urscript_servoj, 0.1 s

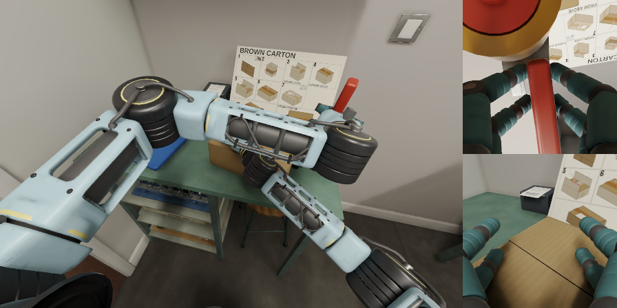R joints 45 0 -62 79 -21 -36 150, 618 165 130, 85 52 -11, 52 -85 0, 77, tips 19 -47 131, 19 47 131, -19 47 131, -19 -49 131. L joints 98 6 -94 98 27 -84 -9, 571 -92 240, 94 -10 -34, 17 97 19, 15, tips 20 14 131, 19 -17 130, -19 -13 129, -19 18 131. Torso joints 661. Base. Head 18 46. Camera 131 24 513, 66 22 -72, 31 -95 0
servoj([0.7928, -0.0085, -1.0834, 1.3823, -0.3716, -0.6227, 2.6132]) # right
rq_move(79) # right
set_thumb([0.019, -0.047, 0.131]) # right
set_index([0.019, 0.047, 0.131]) # right
set_middle([-0.019, 0.047, 0.131]) # right
set_ring([-0.019, -0.049, 0.131]) # right
servoj([1.7079, 0.1033, -1.6424, 1.7149, 0.4634, -1.4716, -0.1572]) # left
rq_move(221) # left
set_thumb([0.020, 0.014, 0.131]) # left
set_index([0.019, -0.017, 0.130]) # left
set_middle([-0.019, -0.013, 0.129]) # left
set_ring([-0.019, 0.018, 0.131]) # left
set_torso([0.661])
set_base([0.000, 0.000, 0.0000])
set_head([0.3171, 0.7947])

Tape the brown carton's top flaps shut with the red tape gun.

servoj([0.7925, -0.0057, -1.0865, 1.3804, -0.3643, -0.6242, 2.6102]) # right
rq_move(78) # right
set_middle([-0.019, 0.053, 0.130]) # right
set_ring([-0.019, -0.051, 0.131]) # right
servoj([1.7334, 0.1374, -1.6066, 1.7353, 0.4938, -1.4802, -0.1849]) # left
rq_move(255) # left
set_thumb([0.019, -0.014, 0.115]) # left
set_index([0.018, 0.028, 0.094]) # left
set_middle([-0.020, 0.027, 0.098]) # left
set_ring([-0.020, -0.029, 0.095]) # left
set_base([0.000, 0.000, 0.0003])
